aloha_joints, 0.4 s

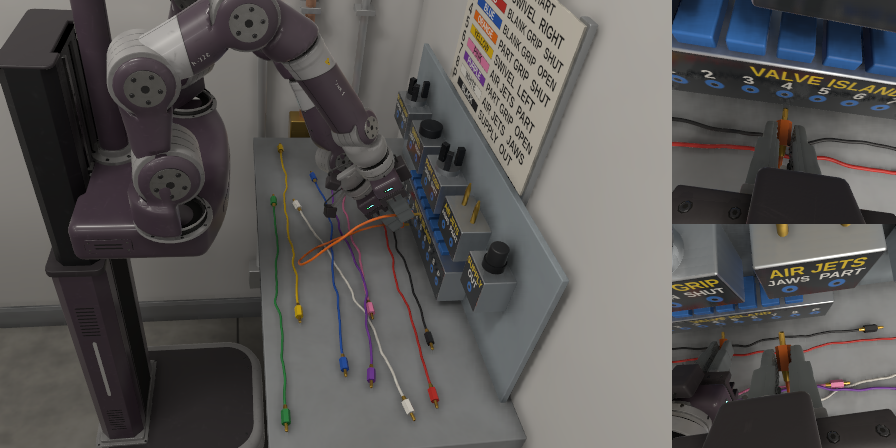R joints -9 -6 53 98 -43 4 48, 483 -135 197, 53 3 -85, 6 -100 0, 15. L joints -32 20 72 63 -123 23 149, 515 -10 60, 67 -4 -74, -5 -100 1, 15. Torso joints 782. Base. Camera 175 -955 888, 16 74 -65, 99 -13 9
[-0.561, 0.341, 1.258, 1.099, -2.153, 0.403, 2.592, 0.15, -0.155, -0.110, 0.923, 1.711, -0.759, 0.077, 0.836, 0.15, 0.782, 0.000, 0.000, 0.000]

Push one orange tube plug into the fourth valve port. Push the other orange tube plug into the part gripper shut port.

[-0.547, 0.364, 1.230, 1.091, -2.134, 0.394, 2.566, 0.00, -0.155, -0.110, 0.922, 1.712, -0.759, 0.077, 0.836, 0.00, 0.782, 0.000, 0.000, 0.000]
